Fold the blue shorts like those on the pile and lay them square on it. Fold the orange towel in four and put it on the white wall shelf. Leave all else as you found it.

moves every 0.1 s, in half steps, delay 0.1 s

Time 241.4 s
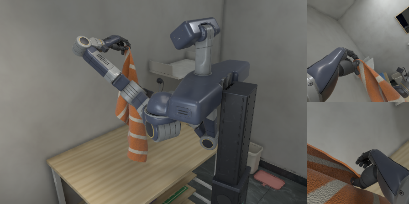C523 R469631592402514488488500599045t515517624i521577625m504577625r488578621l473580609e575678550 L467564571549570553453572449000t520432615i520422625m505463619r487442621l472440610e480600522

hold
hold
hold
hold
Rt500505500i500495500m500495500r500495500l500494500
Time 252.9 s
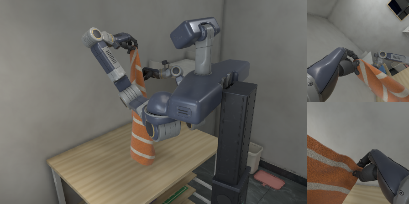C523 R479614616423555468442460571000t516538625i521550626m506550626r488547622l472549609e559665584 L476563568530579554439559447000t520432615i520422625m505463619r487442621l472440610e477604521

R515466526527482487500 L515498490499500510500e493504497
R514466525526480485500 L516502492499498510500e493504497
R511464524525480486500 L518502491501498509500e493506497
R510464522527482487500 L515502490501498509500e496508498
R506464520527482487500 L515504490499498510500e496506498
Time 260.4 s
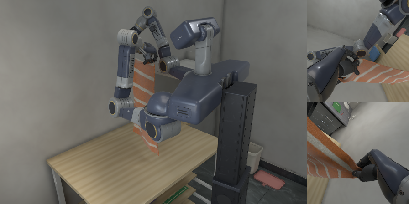C523 R467574627484594530412500453000t517538625i521550626m505548626r488547622l472549609e525589599 L495577561487584553424526441000t520432615i520422625m505463619r487442621l472440609e467612513

B478481513
B470474517
B464468520
R510498501 B460464522
B456460525
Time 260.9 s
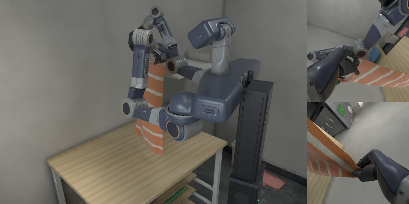C523 R481574624482594529415500447000t517538625i521550626m505548626r488547622l472549609e540589601 L514576560483584552428526436000t520432615i520422625m505463619r487442621l472440610e488612511

B453457527
B451456528
B450455529
B451455529
B452457527
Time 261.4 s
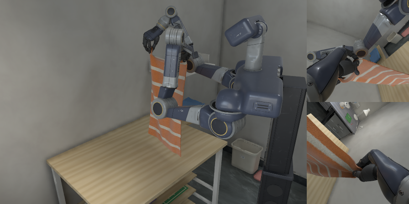C523 R502574622479594527421500439000t517538625i521551626m505548626r488547622l472549609e563589604 L541576561478584550435526428000t520432615i520422625m505463619r487442621l472440610e521612509

B455460525
B459463524
B464467522
B469472518
B475478514
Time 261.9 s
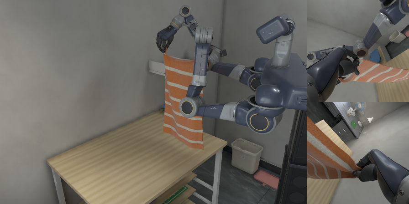C523 R519574622477594525427500432000t517538625i521551626m505548626r488547622l472549609e581589609 L564576565474584548441525423000t520432615i520422625m505463619r487442621l472440610e548613511

B482485510
B490492505
hold
hold
hold
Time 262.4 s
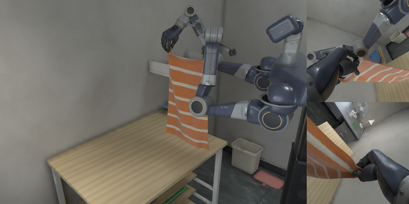C523 R523574621476594525428500431000t517538625i521551626m505548626r488547622l472549609e585589610 L568576566473584547443526422000t520432615i520422625m505463619r487442621l472440610e554613511

hold
hold
R511496498 L509498499
hold
hold
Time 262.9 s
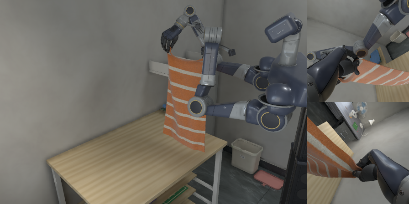C523 R523574622476594525428500431000t517538625i521551626m505548626r488547622l472549609e586589611 L569576566473584547443525422000t520432615i520422625m505463619r487442621l472440610e554612512

R497500495
hold
hold
hold
hold
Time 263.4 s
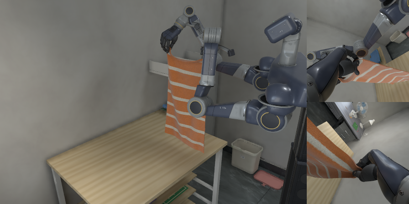C523 R523574621476594525428500431000t517538625i521551626m505548626r488547622l472549609e586589611 L568577566473584547443526422000t520432615i520422625m505463619r487442621l472440610e554613512

hold
hold
L501498494
hold
hold
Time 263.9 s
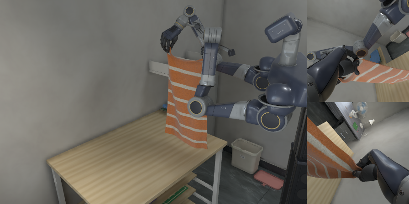C523 R522574621476594525428500431000t517538625i521551626m505548626r488547622l472549609e586589611 L568577566473584547443526422000t520432615i520422625m505463619r487442621l472440610e554612512

hold
hold
hold
hold
hold
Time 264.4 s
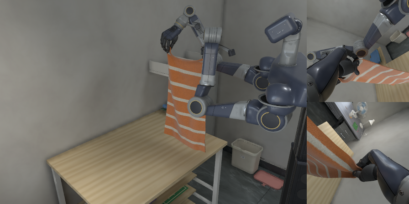C523 R523574621476594525428500431000t517538625i521551626m505548626r488547622l472549609e586589611 L568577566473584547443526422000t520432615i520422625m505463619r487442621l472440610e554612512

hold
hold
hold
hold
hold
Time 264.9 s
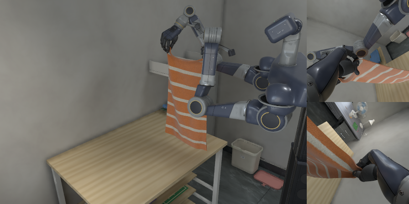C523 R523574621476594525428500431000t517538625i521551626m505548626r488547622l472549609e586589611 L568577566473584547443526422000t520432615i520422625m505463619r487442621l472440610e554612512

hold
hold
hold
hold
hold
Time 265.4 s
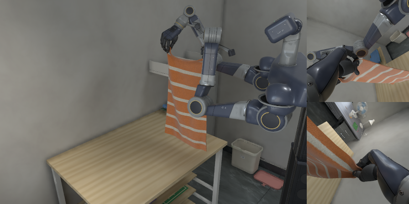C523 R523574621476594525428500431000t517538625i521551626m505548626r488547622l472549609e586589611 L568577566473584547443526422000t520432615i520422625m505463619r487442621l472440610e554612512

hold
hold
hold
hold
hold
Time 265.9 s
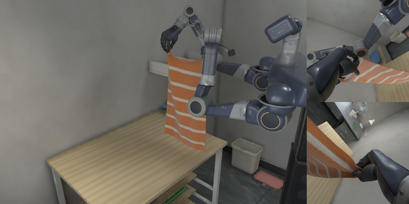C523 R523574621476594525428500431000t517538625i521551626m505548626r488547622l472549609e586589611 L568577566473584547443526422000t520432615i520422625m505463619r487442621l472440610e554612512

hold
hold
hold
hold
hold
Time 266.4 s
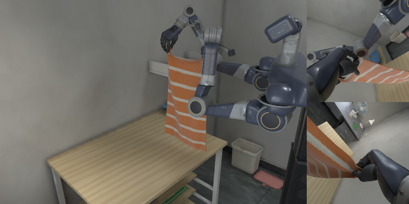C523 R523574621476594525428500431000t517538625i521551626m505548626r488547622l472549609e586589611 L568577566473584547443526422000t520432615i520422625m505463619r487442621l472440610e554612512

hold
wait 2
R501500494 L502500496
R496506491 L496506491
R491514487 L492514484e484516475
R486520483 L487520477e476520460
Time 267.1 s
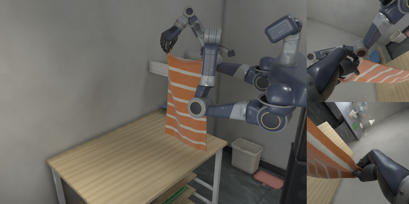C523 R522576621476594525428500431000t517538625i521551626m505548626r488547622l472549609e585591610 L567578565473584547443526422000t520432615i520422625m505463619r487442621l472440610e552614509

R481524479 L485522477e476520456
R481524479 L484522475e476520453
R481526479 L482524473e477522450
R479524475 L481524474e479522447
R478526474 L480526473e480522441
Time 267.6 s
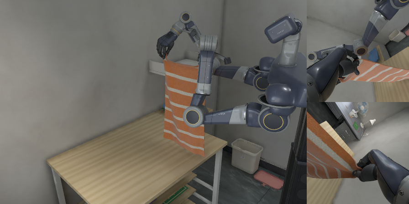C523 R516583615476594525428500431000t517538625i521551626m505548626r488547622l472549609e582597607 L562585559473584547443525422000t520432615i520422625m505463619r487442621l472440610e546619496

R476526470502500499500 L475524469e483522442
R472526468503500498500 L474524467e486522442
R470526465 L471524467e489522443
R470526465502498499500 L470526465e490524434
R470526465503500498500 L470528465e494522437
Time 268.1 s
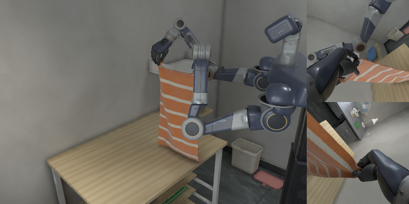C523 R507591607478594526428503430000t517538625i521551626m505548626r488547622l472549609e579601603 L553592550473584548443526422000t520432615i520422625m505463619r487442621l472440610e543625480

R470528465503500498500 L471528467e501528451
R470532465 L471530467
R469534468502500499500 L472534468
R470536469502500499500 L473538470
R473538470502500499500 L473538470
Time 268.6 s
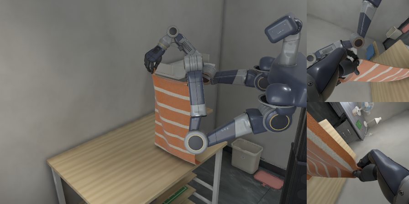C523 R498600599480594528428505431000t517538625i521551626m505548626r488547622l472549609e576605597 L545601542473584548443526422000t520432615i520422625m505463619r487442621l472440610e545634470

R475540469 L472540468
R473540470 L472542468
R473544470502500499500 L474542472e520534468
R474544472 L474544472e518526455
R474546472 L474544472e519528456
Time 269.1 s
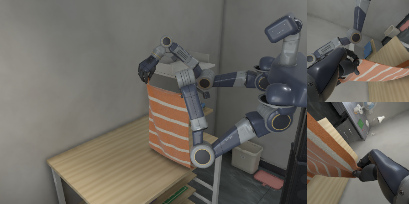C523 R490612590481594529428507431000t517538625i521551626m505548626r488547622l472549609e574610592 L537613534473584548443526422000t520432615i520422625m505463619r487442621l472440610e550643461

R475544473 L477544472
R475544473502500499500 L478544474
R476544475 L477544477
R479544475 L477544477498498501500
R481544479 L480542477
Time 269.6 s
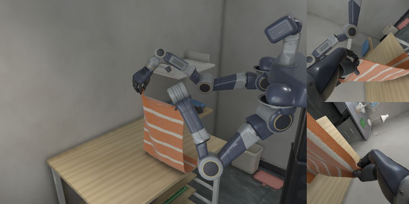C523 R482625583482594530428508431000t517538625i521551626m505548626r488547622l472549609e573614586 L529626527472584547443525422000t520432615i520422625m505463619r487442621l472440610e556651455

R481542479 L480540477497500502500
R481540479499498503500 L481540479
R482540480 L482540480
R485540481498500501500 L485540481498500501500
R486538483 L486538483497500502500
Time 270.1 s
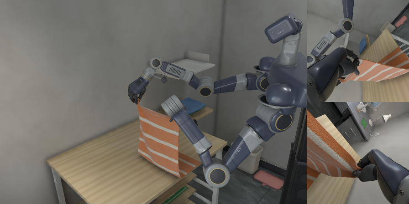C523 R477636577481594529428507431000t517538625i521551626m505548626r488547622l472549609e573617582 L524637521472584546443524421000t520432615i520422625m505463619r487442621l472440610e562657453

R487536484499500503500 L486536483
R488536486 L487534484498500501500
R488534486499500503500 L488532486498500501500
R490530488 L490530488497500502500
R492528488498500501500 L491528489
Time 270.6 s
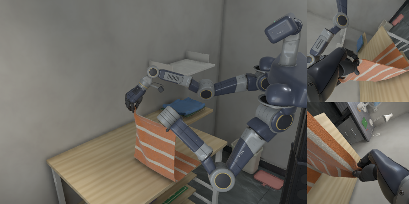C523 R472646573480594529428506431000t517538625i521551626m505548626r488547622l472549609e572620579 L519647517470585544443521421000t520432615i520422625m505463619r487442621l472440610e566660452

R493526490 L493526490
R496522493 L495522492
R499510496 L497512495
hold
hold
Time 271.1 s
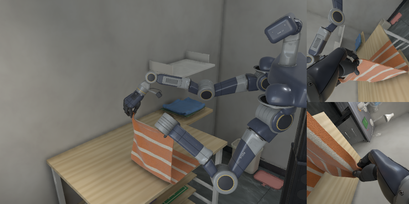C523 R470651571480594528428506431000t517538625i521551626m505548626r488547622l472549609e572619578 L517652515470585544443521421000t520432615i520422625m505463619r487442621l472440610e568661451

hold
hold
hold
R506498506 L504498502
L503496505
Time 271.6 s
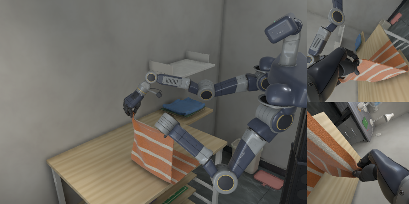C523 R470651572480594528428506431000t517538625i521551626m505548626r488547622l472549609e572620578 L517652515470585544443521421000t520432615i520422625m505463619r487442621l472440610e567661451

R506498506
hold
hold
R504498499
hold
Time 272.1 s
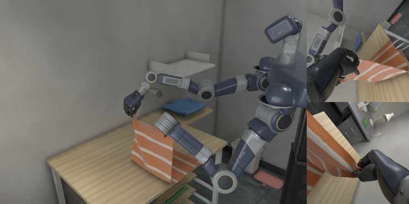C523 R471651572480594528428505431000t517538625i521551626m505548626r488547622l472549609e572620578 L517652516470585544443521421000t520432615i520422625m505463619r487442621l472440610e567661451

hold
hold
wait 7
R504510502498498501500 L504510502497500502500
R503520505498498504500 L505520504495500503500
R503526508498498504500 L507526507495500503500
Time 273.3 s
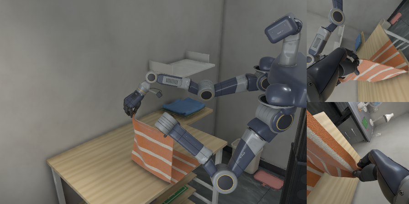C523 R470653572479594527429505430000t517538625i521551626m505548626r488547622l472549609e573622579 L517653516469585543442519421000t520432615i520422625m505463619r487442621l472440610e568662452

R503526508498496504500 L508526509496500505500
R504526507495496503500 L509524511496500505500
R507524507495496503500 L512522511495500503500
R512520511496498505500 L514520515495500503500
R517518515496500505500 L518516520495500503500
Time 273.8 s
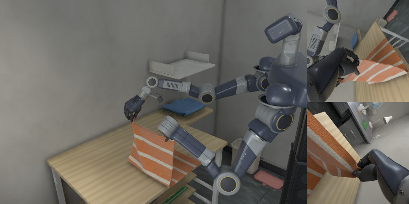C523 R471660574475594524431500428000t517538625i521551626m505548626r488547622l472549609e575628580 L519661518466586539442514420000t520432615i520422625m505463619r487442621l472440610e572665453

R524516522494500506500 L524512522493500504500
R530514528494500506500 L529512526493502504500e511506502
R534514533494500506500 L533512531495500503500e512508504
R535514535494500506500 L534512533495500503500
R535518535494500506500 L536514534495500503500
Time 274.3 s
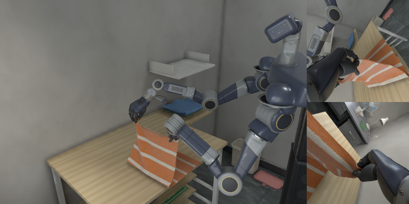C523 R477664581470594519431492428000t517539625i521551626m505548626r488547622l472549609e582641585 L525665525463586535442508419000t520432615i520422625m505463619r487442621l472440610e575668455

R533518531493498507500 L534514533494500506500
R531520530492498505500 L533518531493500504500
R531522530493500504500 L533518531493500504500
R530524531494500506500 L533520531493502504500
R530526531493500507500 L533522531494502506500
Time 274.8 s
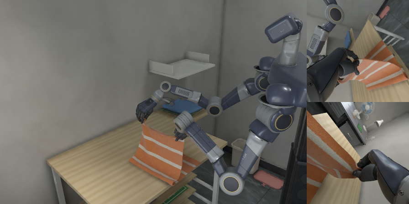C523 R485670589465593513432484429000t517539625i521551626m505548626r488547622l472549609e591651588 L534670534460587529442500419000t520432615i520422625m505463619r487442621l472440609e579670458

R530528531493500507500 L531524530494500506500
R529528526494500506500 L533526529493500504500
R526530526494500506500 L530526528493500504500
R525532524494500506500 L526528526493500504500
R524534522493500504500 L525532524495500503500
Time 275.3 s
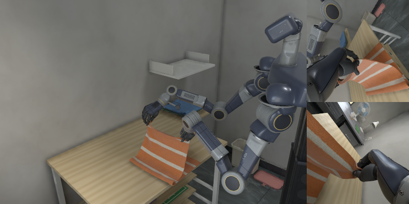C523 R492678597459591507433475430000t517539625i521551626m505548626r488547622l472549609e599659589 L541677542455586524442492419000t520432615i520422625m505463619r487442621l472440610e583673461

R521534522495500503500 L526534521495500503500
R521536522496500505500 L525536520494500506500
R522538519496500505500i496474486 L523536521494500506500
R519538518496500505500 L522538519495502503500
R518536517496500505500 L518538517495502503500
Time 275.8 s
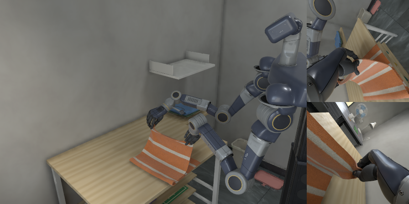C523 R498688603455589503434469432000t517539625i522551626m505548626r488547622l472549609e604663589 L547687548452585519442486420000t520432615i520422625m505463619r487442621l472440610e589675463

R517536515496500505500 L517536515495500503500
R517536515495500503500 L517536515495500503500
R516534513495500503500 L519534514495502503500
R513532513498500504500 L515534512497504502500
R512534511498500504500 L514532510498504504500
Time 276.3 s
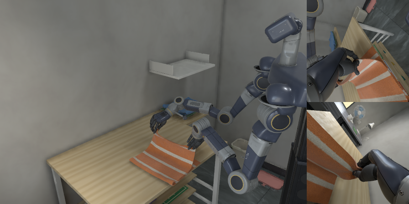C523 R502699607452588499435464433000t517539625i522551626m505548626r488547622l472549609e607665589 L551697553450585516442480421000t520432615i520422625m505463619r487442621l472440610e592676464

R513532508497500502500 L514532510498504504500
R513530508497500502500 L513530508497502502500
R510528508498500504500 L510528508497502502500
R509526506498500504500 L510526508497504502500
R509524506 L509526506497504502500
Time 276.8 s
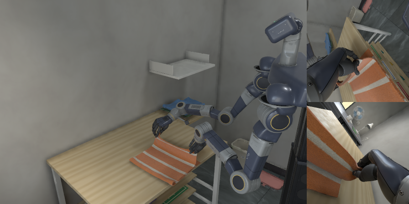C523 R504707610449586497437460434000t517539625i522551626m505548626r488547622l472549609e608665590 L554706556448584515440476423000t520432615i520422625m505463619r487442621l472440610e594676464

R506520506497500502500 L508522504497502502500
R506518506 L507520503
R506510501 L504510502
R503502498501500502500
hold
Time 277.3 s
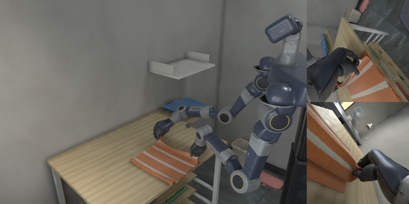C523 R505712611448585495437458435000t517539625i522551626m505548626r488547622l472549609e608665591 L555711557447584514439474425000t520432615i520422625m505463619r487442621l472440610e594676465

hold
hold
R502498499
R499498498 L501500497
L499500496
hold
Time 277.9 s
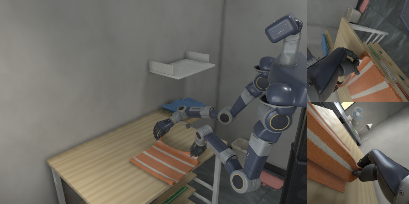C523 R505712611448585495437458435000t517539625i522551626m505548626r488547622l472549609e608665591 L555711557447584514439474425000t520432615i520422625m505463619r487442621l472440610e594676465

hold
hold
R496490493502500499500 L497490492
R492480488 L494482487502500499500
R490474485503500498500 L490478485503498498500
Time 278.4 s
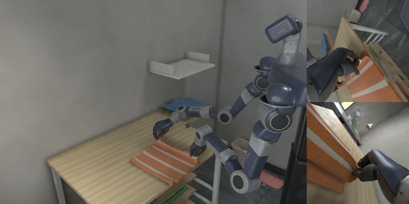C523 R504710610448585496437459434000t517539625i522551626m505548626r488547622l472549609e607665590 L554709556447584514439475425000t520432615i520422625m505463619r487442621l472440610e594676464

R489474483 L489476483503498498500
R486472483503500498500 L488474482503498498500
R485470481505500497500 L487472480505498497500
R485470481504500495500 L487470480505498497500
R484468479504500495500 L486470478505498497500
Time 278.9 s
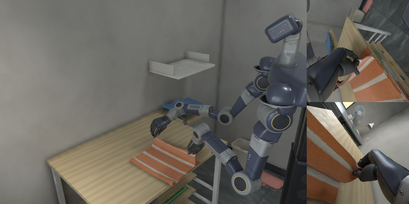C523 R500703606451587499436463433000t517539625i522551626m505548626r488547622l472549609e606664589 L550702551449585517440480422000t520432615i520422625m505463619r487442621l472440610e595677463

R481464479505500497500 L484468479505498497500
R481464479505500497500 L483466478505498497500
R483462478505500497500 L482466476504498495500
R482462476505500497500 L481464474504496495500e479494490
R479462475505500497500 L481462474505498497500
